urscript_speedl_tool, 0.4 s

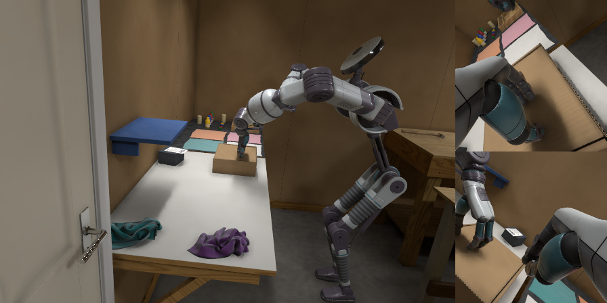R 212 445 1894, -47 87 -14, -84 -50 -24, 0, tips 19 50 152, 31 62 155, 6 63 155. L 118 565 1693, -6 100 2, -7 1 -100, 48, tips 22 -24 154, 30 -93 154, 6 -92 155. Base. Camera 1509, 2 32 95, 100 -7 0

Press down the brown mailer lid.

speedl(in_tool([0.000, 0.000, 0.000, 0.00, 0.00, 0.00]), a=5) # right
rq_move(255) # right
set_thumb([0.000, 0.000, 0.000]) # right
set_index([0.003, 0.002, 0.000]) # right
set_middle([0.000, 0.000, 0.000]) # right
speedl(in_tool([-0.001, 0.016, -0.069, 0.02, 0.01, -0.01]), a=5) # left
rq_move(150) # left
set_thumb([0.000, 0.000, 0.000]) # left
set_index([0.000, 0.000, 0.000]) # left
set_middle([0.000, 0.000, 0.000]) # left
set_base([0.000, 0.000, 0.000])
